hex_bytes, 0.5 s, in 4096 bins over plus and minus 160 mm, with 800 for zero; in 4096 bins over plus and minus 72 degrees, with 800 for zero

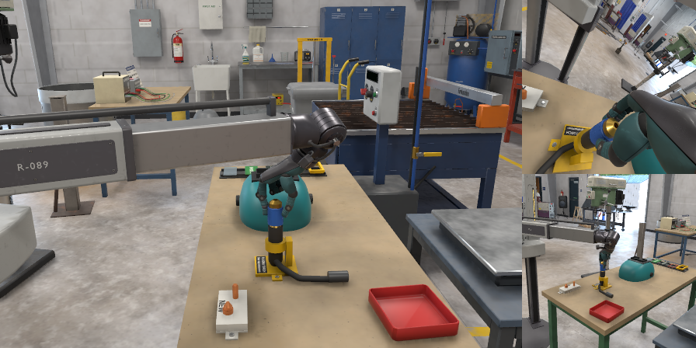R 30 404 1003, -1 100 0, -91 -1 42, 28, tips 16 25 121, 24 68 123, 6 68 122, -8 29 64, -17 31 56. Camera 553, 0 30 95, 100 1 0

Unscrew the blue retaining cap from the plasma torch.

7FC7FD80180A7FA903A497EE6F484E8198C582480089982E800800800800800800
